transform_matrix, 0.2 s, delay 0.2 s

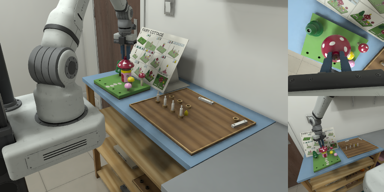R 526 358 965, 0 1 -100, 54 -84 0, 18. Base. Camera -125 -709 1342, 53 73 -44, 81 -58 1
matrix: 0.843 0.537 0.004 0.526 0.537 -0.843 0.006 0.358 0.006 -0.003 -1.000 0.965; gripper: 0.018
base: 0.000 0.000 0.000

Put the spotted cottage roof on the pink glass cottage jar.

matrix: 0.843 0.537 0.003 0.526 0.537 -0.843 0.006 0.358 0.006 -0.003 -1.000 0.952; gripper: 0.000
